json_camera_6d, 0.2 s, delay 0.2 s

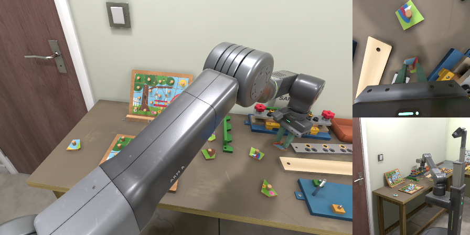R 398 90 735, -2 80 60, -43 -55 71, 23. Base. Camera 1331, 2 -80 -60
{"arm": {"position": [0.398, 0.090, 0.735], "rotation": [-0.901, 0.243, -0.359, -0.433, -0.549, 0.715], "gripper": 0.023}, "base": [0.000, 0.000, 0.000]}

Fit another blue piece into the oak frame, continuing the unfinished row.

{"arm": {"position": [0.397, 0.091, 0.736], "rotation": [-0.901, 0.244, -0.358, -0.433, -0.550, 0.715], "gripper": 0.000}, "base": [0.000, 0.000, 0.000]}
